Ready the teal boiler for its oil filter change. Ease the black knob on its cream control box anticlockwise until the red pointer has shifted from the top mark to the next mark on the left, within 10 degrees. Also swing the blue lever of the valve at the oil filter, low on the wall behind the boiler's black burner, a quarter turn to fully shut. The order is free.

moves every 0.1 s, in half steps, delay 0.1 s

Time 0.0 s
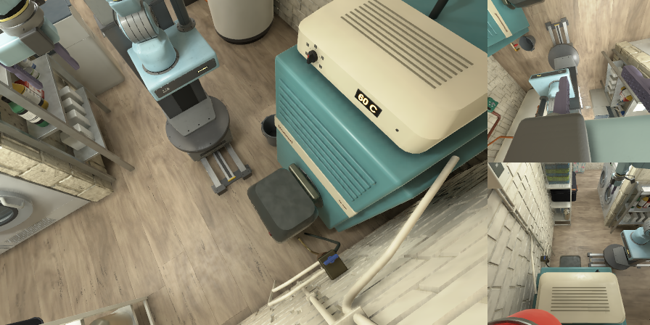C566 R401582344500600500414500449072e393533425

hold
B504500500
B513500500
B526500500
B539500500
B550500500
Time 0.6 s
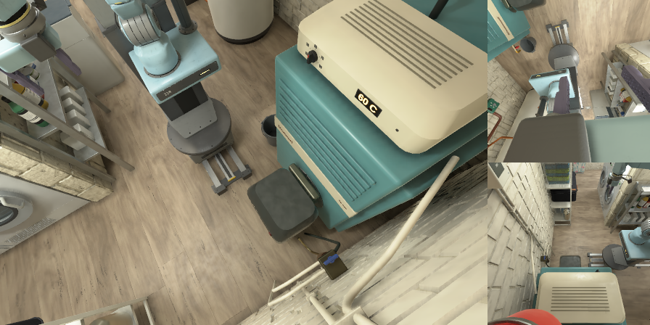C566 R405581338500600500414500449072e396533421

B557500500
B561500500
B560499500
B558499500
B551500500
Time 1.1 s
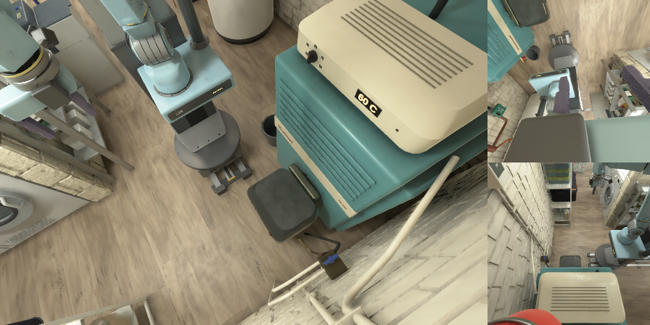C566 R422582307500600500414500449072e414533389

B543500500
B533500500
B520500500
B507500500
hold
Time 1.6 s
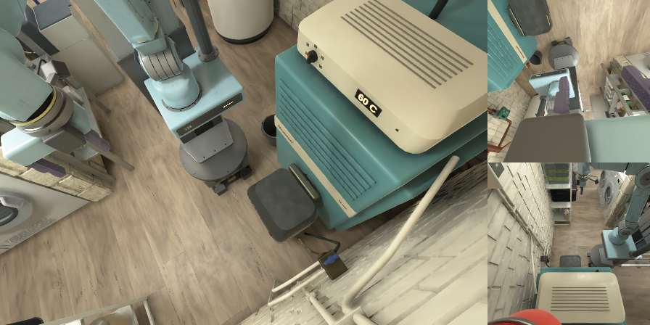C566 R430582294500600500414500449072e422533376

hold
hold
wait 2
R500504500
R500512500e500512500
R500524500e500526500
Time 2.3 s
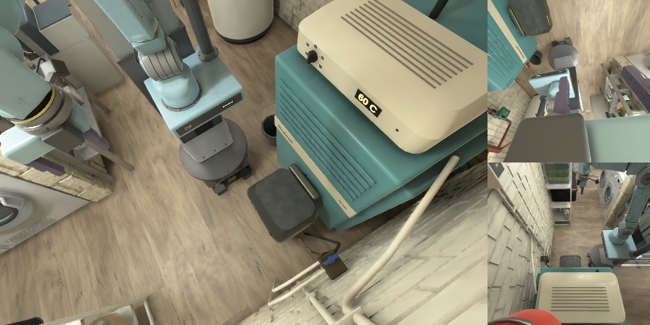C566 R430582295500600500414500449072e422534376

R500536500e500538500
R500546500e500542500
R500550500e500542500
R500550500e500542500
R500546500e500542500
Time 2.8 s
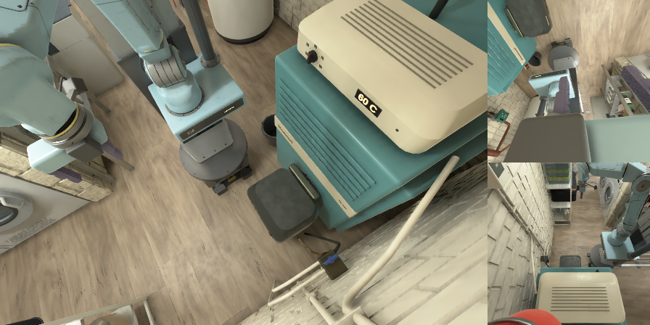C566 R430594295500600500414500449072e422545376

R500540500e500540500
R500536500e500540500
R500538500e500542500
R500540500e500542500
R500542500e500542500
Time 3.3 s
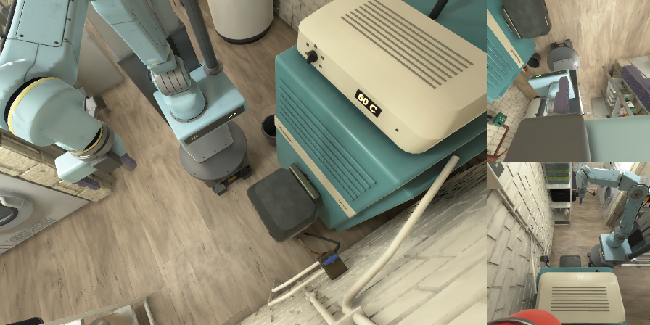C566 R430605295500600500414500449072e422556376

R500542500e500540500
R500542500e500540500
R500540500e500540500
R500538500e500540500
R500538500e500540500
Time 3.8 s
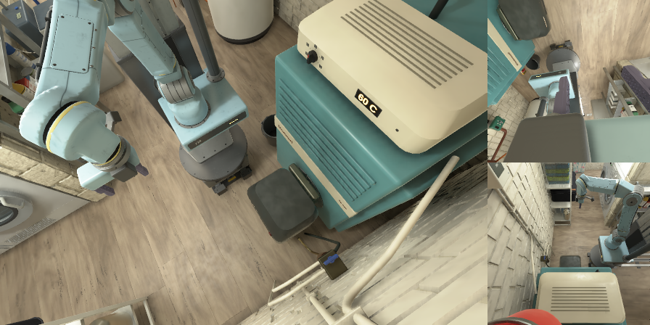C566 R430616295500600500414500449072e422567376

R500536500e500542500
R500528500e500542500
R500518500e500528500
R500506500
hold
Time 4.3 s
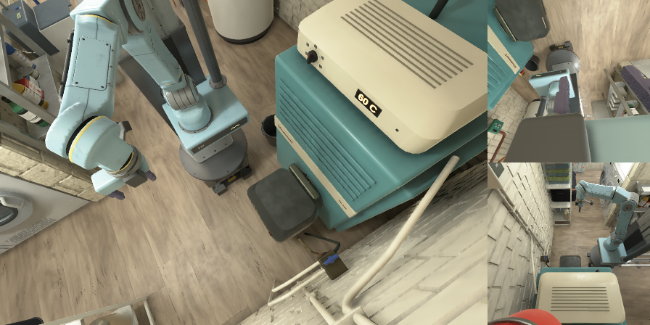C566 R430623295500600500414500449072e422575376

hold
hold
hold
R515512497498500499500
R533526494
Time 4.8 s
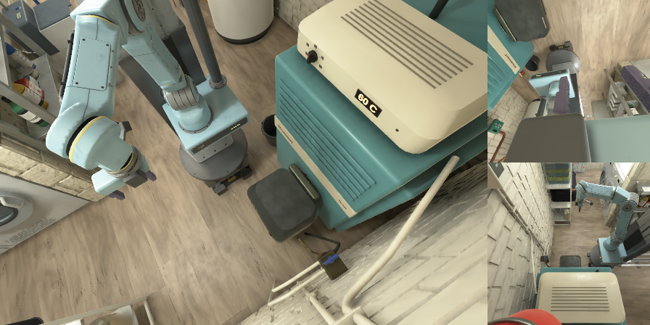C566 R431624295501600499414500449072e422575376

R557540487496502499500
R574554482493502497500
R585562481491502495500
R586562480491504495500
R592566479490504497500
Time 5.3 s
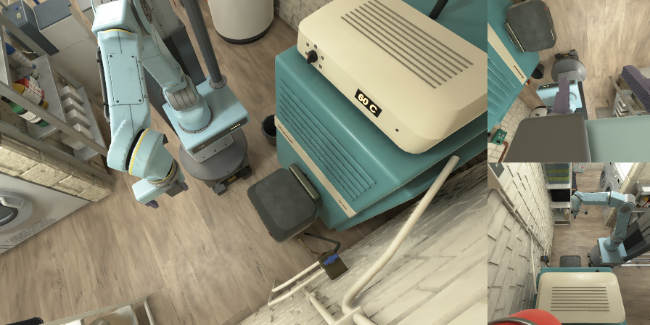C566 R451638290503600494413500451072e428577372

R589566479490502497500
R588566481489502494500
R586566480489504494500
R586566480488504496500
R586568480487504494500
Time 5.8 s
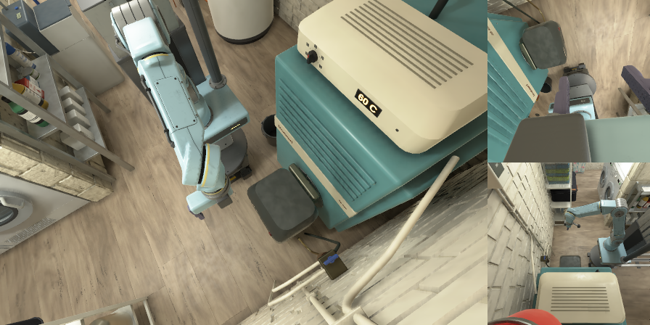C566 R475656285507598484412499453072e438581364

R586572480487504494500
R583570480487504494500
R586572480485504493500
R582570479485504493500
R582572479485504493500
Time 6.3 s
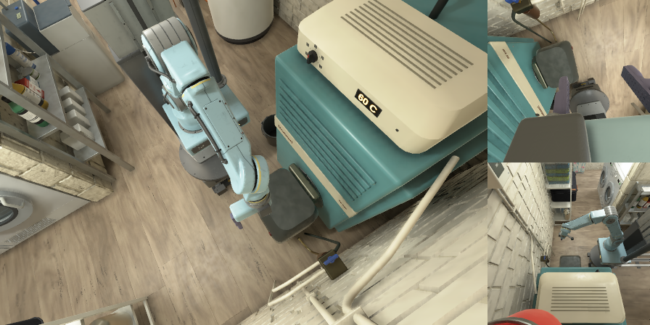C566 R498676280512595471410498457072e453590356

R580574480484504492500
R580576480482506490500
R579576479481506492500
R576574479482504493500
R578576481482504493500
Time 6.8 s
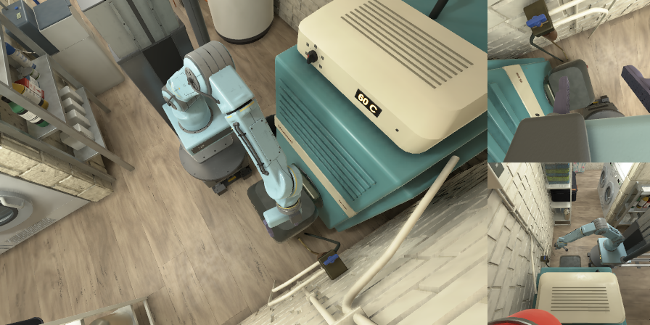C566 R518694276517589458408499461072e468601352

R576574479481506492500
R575570481484506492500
R561558482485504493500
R543542486488504496500
R525522492
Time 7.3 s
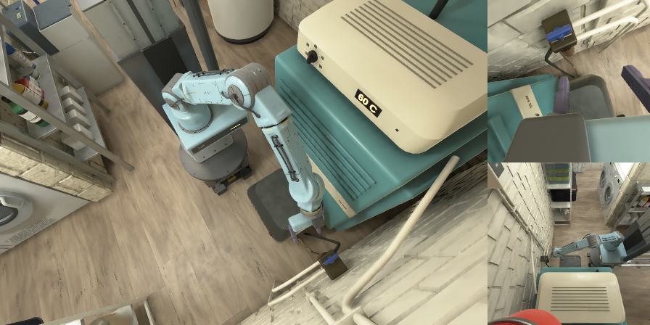C566 R537714271520581444406500465072e491623354

R508508496
R501500498498500499500
hold
hold
hold
R505512491
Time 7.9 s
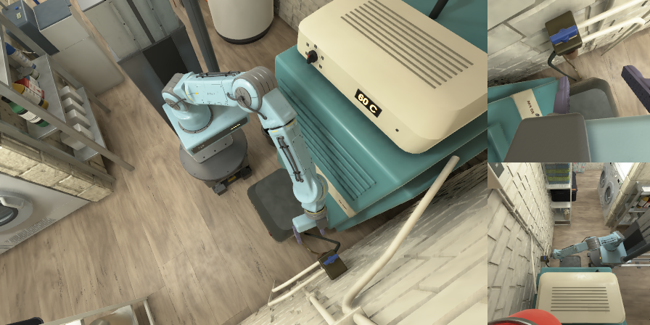C566 R539715271521580443406500466072e492625354

R514526480
R522542469
R526550462
R528554459
R528548459
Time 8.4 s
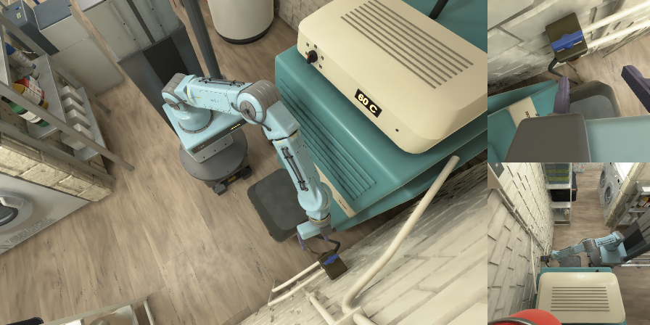C566 R543723265521580444406500466072e494635348

R523528465
R518512471
R515502476
R513500477
R510500475
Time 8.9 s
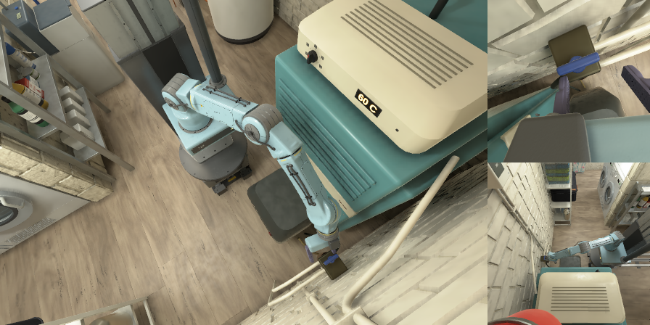C566 R549730256520580444406500466072e495651341

R510500469
R508500465
R503500464
R497500466
R486500470
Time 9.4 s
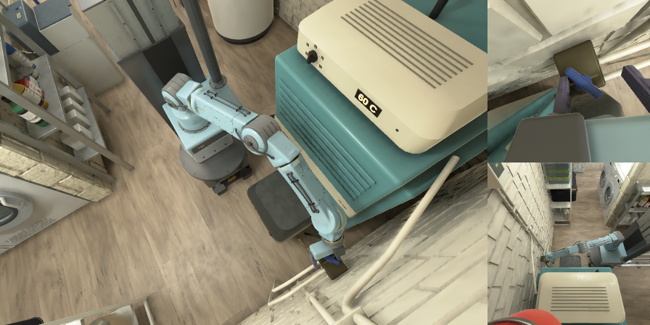C566 R552730250521580444406500466072e493657337

R479500475
R478500480
R478500482
R478500482
R477500481
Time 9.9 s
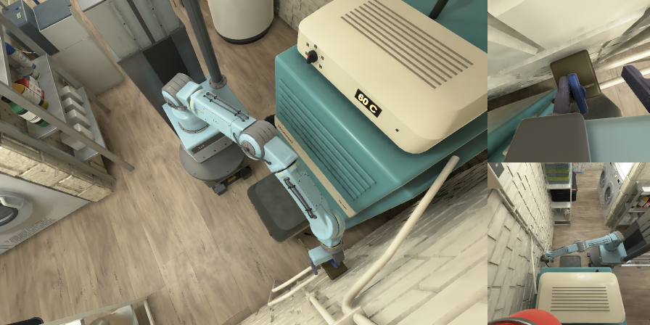C566 R551730247522580445407501464072e491658334

R474500481
hold
hold
R488498490
R499492502
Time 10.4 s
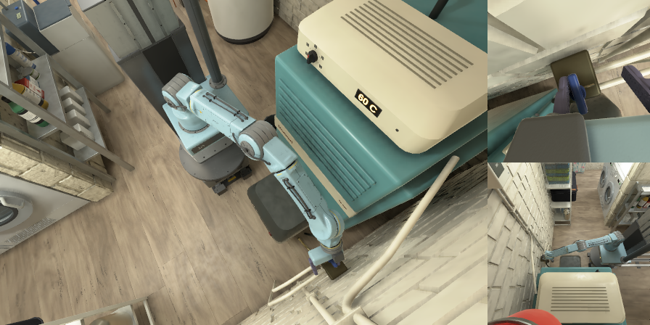C566 R551730247524580445407502463072e491658333

R504476524506508499500
R502454545514508496500
R494440565525510492500
R482438570532512490500
R475436572533512488500
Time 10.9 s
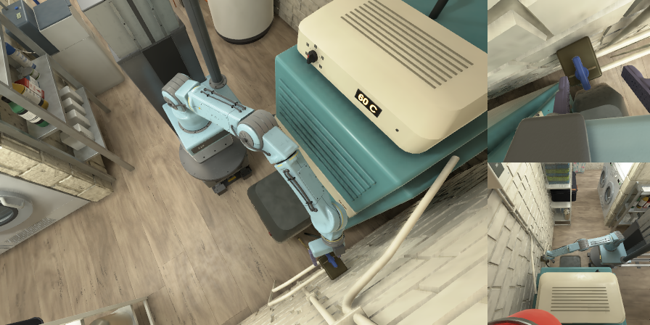C566 R550720257523586454405510471072e489640338

R476444571536512488500
R477450569536510488500
R476450568536510488496
R477448569536512488500
R477450566536512488493
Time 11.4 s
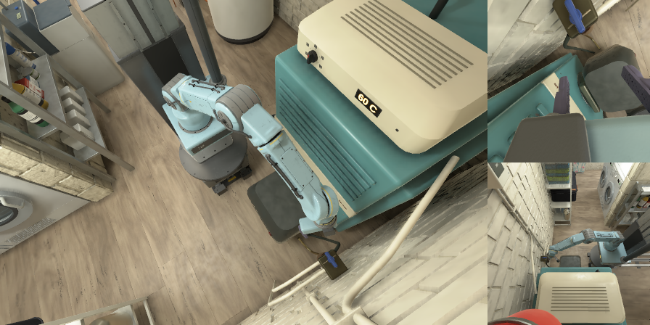C566 R543705276529593480405527488068e478620341

R477450569534510487500
R476450568534510487496
R479448568536512488500
R477448566537512486495
R479448568537510486500
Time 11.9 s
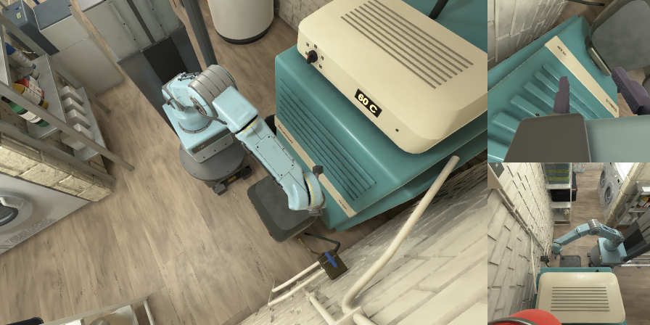C566 R537692292538592503408538506059e467608342

R476446568536510488496
R479448568534510487500
R477448566534512487495
R477446566534512487500
R480446566534510487496
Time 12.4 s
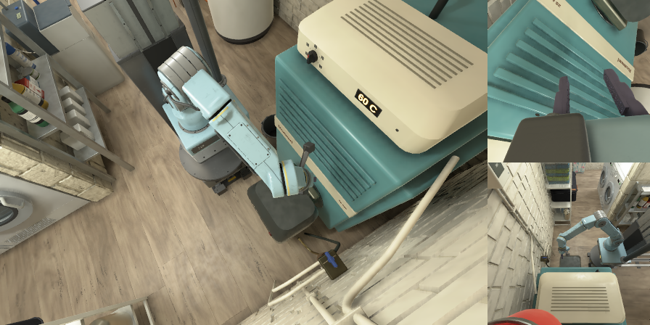C566 R531678310551582527415543529045e454597346

R478446565536510488500
R477446564536512488496
R477446564534512487500
R477444566534510487495
R478444565534510487500
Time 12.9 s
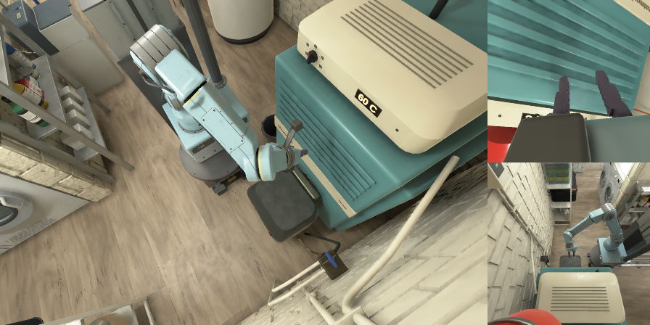C566 R525663328563564544424539552037e443588354

R478444565537512486496
R478446562534512487500
R478444562534510487495
R478444562534510487500
R480444563534510487500
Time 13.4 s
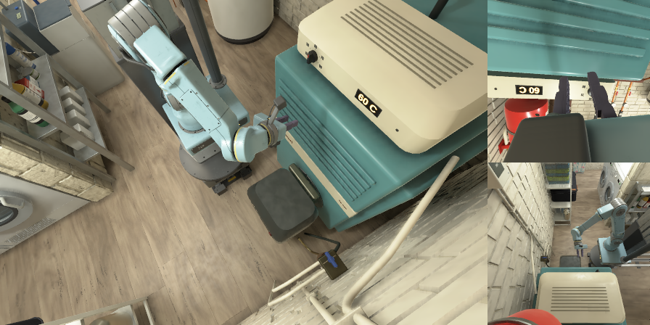C566 R518647347576537554436526572024e432579367

R484446564534510487500
R493446566534512487500
R507452570534510487500
R522456572531510487500
R527468558526508490500
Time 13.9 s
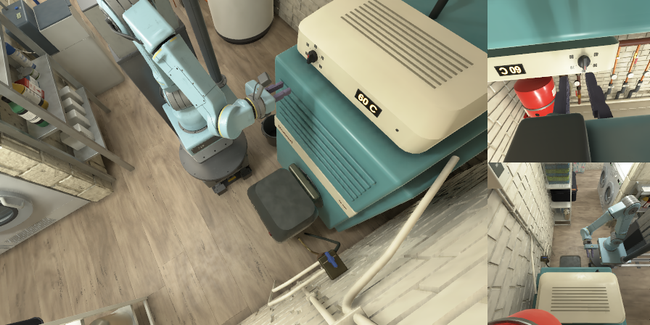C566 R517633365584510553446508584024e428574382

R526478547519506492500
R517488527511504496500
R507496513
hold
hold
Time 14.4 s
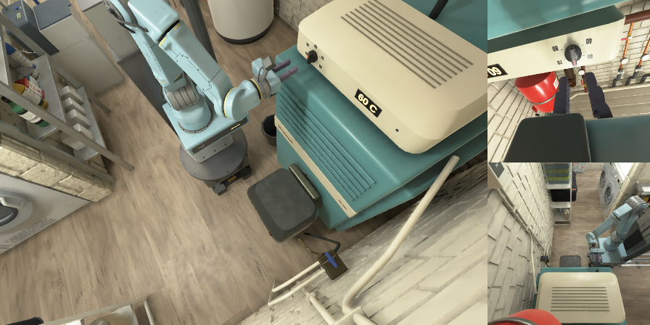C566 R521628374587500550450500587024e428574385

hold
R515502507
R530506517500498500500
R543510527
R546510529500498500500
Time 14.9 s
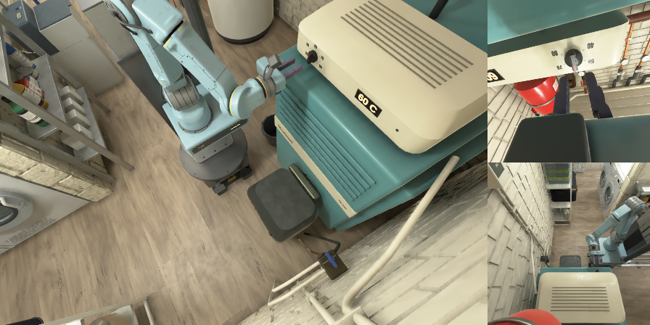C566 R525629376586500551449500586024e430574383

R543506527
R532502518500500500491
R514500514
R500500510
R495500506
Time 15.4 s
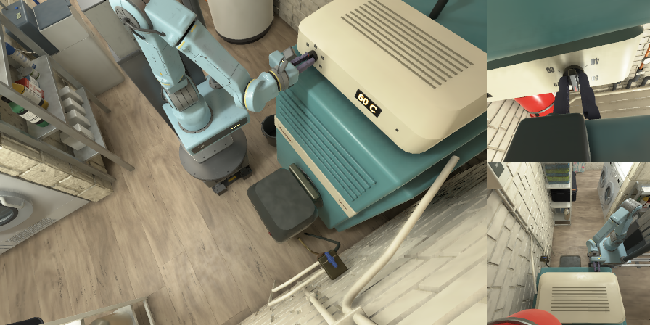C566 R533630382586500551449500586015e434576381

hold
hold
R499500502500500500486
hold
hold
hold
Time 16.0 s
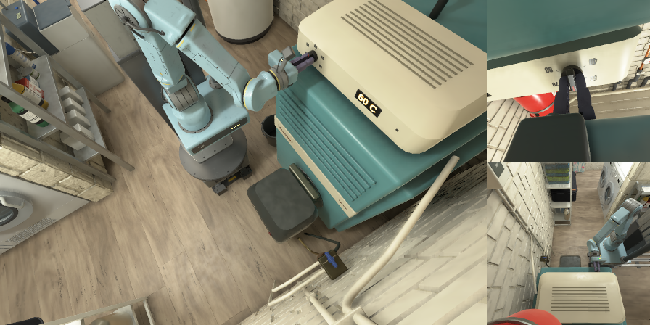C566 R533630382586500551449500586010e434575381

R499500502498498499500
R499500502489498494500
R499500502480500489500
R499500502468500482500
R499498502458500476500
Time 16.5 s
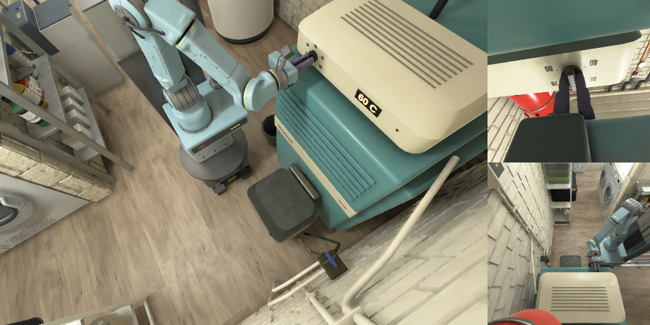C566 R533630382586500551449508586010e434575381

R499498502449498471500
R497498503444498467500
R497498503442500466500
R497498503444500467500
R497500503447500470500
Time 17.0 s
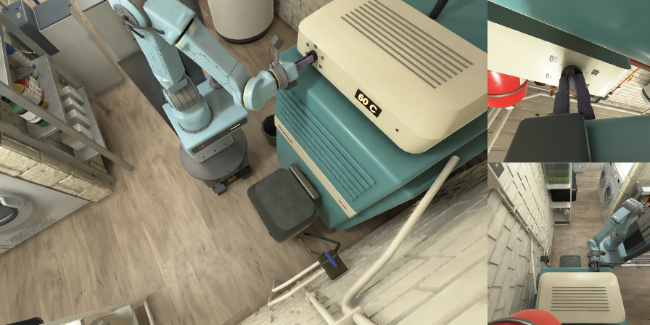C566 R533630382586500551459558570010e434575382

R497500503456500475500
R497500503468500482500
R499500502480500489500
R499500502489500494500
R499500502494500498500
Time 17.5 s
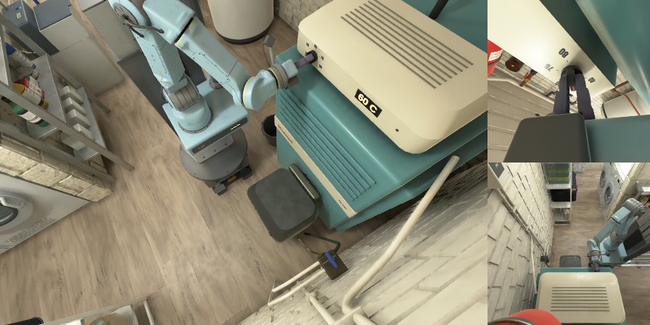C566 R533629383586500551474586543010e433575382

hold
hold
hold
R499498502500500500512
R497496497
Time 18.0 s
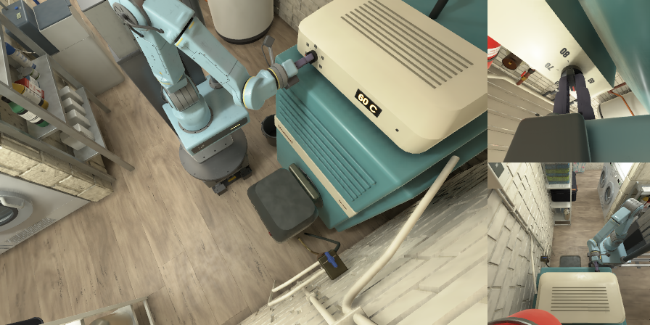C566 R533629383586500551475587542010e433575382

R485496490
R471498479500500500505
R448498468
R433498459500500500532
R424500457
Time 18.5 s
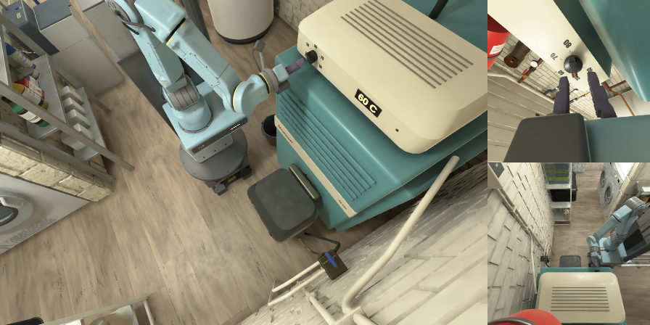C566 R524629378586500551475587542028e430574384

R426500458500498500539
R442500466
R462500477500500500500
R482500488
R494500498
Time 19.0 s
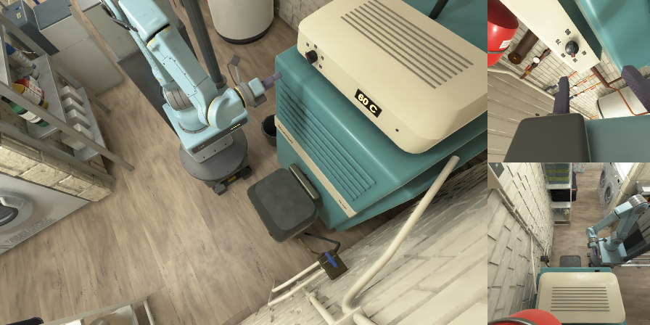C566 R509628368586500551475587542072e425573387

hold
hold
hold
hold
hold
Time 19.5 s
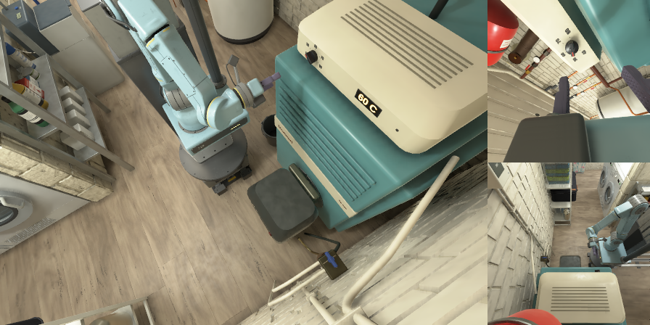C566 R509628368586500551475587542072e425573387

hold
hold
hold
hold
hold
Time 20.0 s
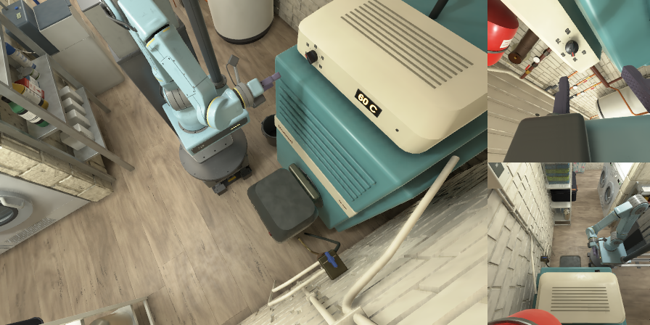C566 R509628368586500551475587542072e425573387

done
